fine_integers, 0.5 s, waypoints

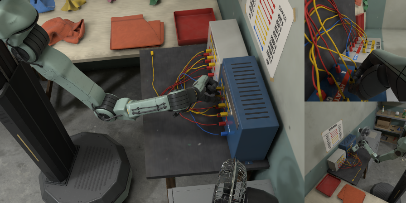R 767 93 121, 78 16 -61, -20 98 0, 0, tips 21 44 149, 21 70 151, 8 54 76, -14 52 67. Base. Camera 714 -761 1222, -16 58 -80, 98 17 -7
76662,9295,12059,-2184,22201,1124,0,2094,4376,14851,2132,6993,15063,849,5387,7573,-1425,5228,6746,0,0,0

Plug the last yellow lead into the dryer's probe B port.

77622,9332,11908,-2175,22014,1158,0,2392,7240,13663,2724,4003,13765,847,5338,7539,-1429,5235,6748,2,0,0
